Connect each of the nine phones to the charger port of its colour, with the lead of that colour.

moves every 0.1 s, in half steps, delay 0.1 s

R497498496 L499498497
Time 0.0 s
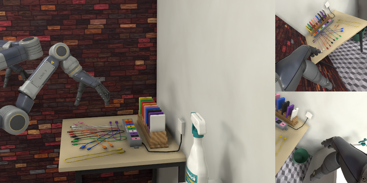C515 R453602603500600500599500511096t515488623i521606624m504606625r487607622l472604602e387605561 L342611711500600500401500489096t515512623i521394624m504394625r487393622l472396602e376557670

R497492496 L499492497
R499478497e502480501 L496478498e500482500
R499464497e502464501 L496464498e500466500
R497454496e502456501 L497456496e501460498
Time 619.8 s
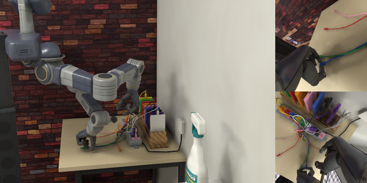C515 R480634670431572504571567520017t515524625i515569625m506543574r490540566l478539560e467583590 L438679660494600507567509426001t518466606i518443608m507457567r490460559l479460553e423602696

L507458514499506484500r500498499l500499499
L512462521496514467500l500499500
L520462527493520455500i500503498
L529458532493526450500e530446559
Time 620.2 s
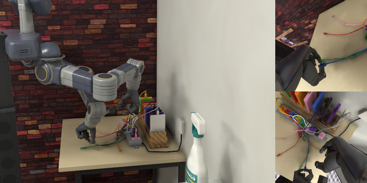C515 R480634670431572504571567520017t515524625i515569625m506543574r490540566l478539560e467583590 L441670663508600505563498422002t517466606i519443608m507456565r490458557l479459552e429598706

R496500500493500501500 L543452531497532450500e524434543
R497504496483500503500 L561446529505536456500e516438527
R502502496470498503500 L574438522515534459500e508442506
R508494502454496503500 L578434513524530458500m500500501e500426471
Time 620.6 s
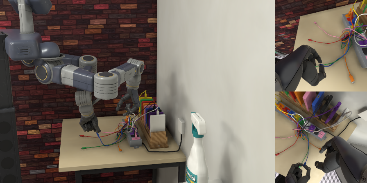C515 R479634670430571500570569516017t515524625i515569625m506543574r490540566l478539560e469581592 L452660669543590496539478411002t517466607i519443607m507456565r490458557l478459552e435586716

R504492506451496501500 L566442505528524460500t501496498e496438458
R495498506458496500500 L546458502522516468500m500500499e492468461
R490502502473498500500e516474550 L522476500515510478500t501496498i501504499
R491500500487500498500e507482523 L507488499t500497499m500499499r499499499l500500499
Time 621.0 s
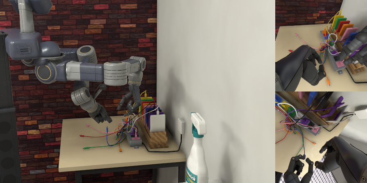C515 R480634669429566475569572494017t515524625i515569625m506543574r490540566l478539560e477573608 L468648671566575501517487402000t518463605i519445606m507456565r490458557l478459552e434574710

R496498500496500498500 Lt499500502i499500502m499501508r500501507l501502506
Lt499498502i500502502m499501510r500502509l501502508
Lt500497501
L497500501t500496500l500500503
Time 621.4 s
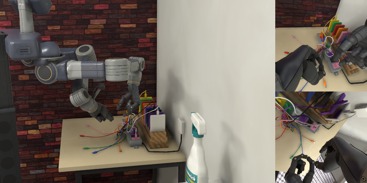C515 R480634669429565471569572490017t515524625i515569625m506543574r490540566l478539560e478570611 L469646671569572502514489402000t518462606i519447608m506457570r490459563l479461557e434573708

Lt500499499i500502498
Lt500498499i500503498m500500499r500500498l500500498
Lm500500497r500500497
Ll500500497 B500500494
Lm500500497r500500497l500500497 B500500479
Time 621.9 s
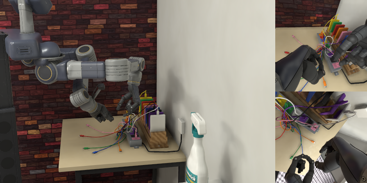C515 R480634669429565471569572490017t515524625i515569625m506543574r490540566l478539560e478571611 L469646671569572502514489402000t517460606i519448608m506457572r490460564l479461558e433573708

Lr500499498 B500500461
Lm500499498r500499498l500499498 B500500449
B500500448
B500500457
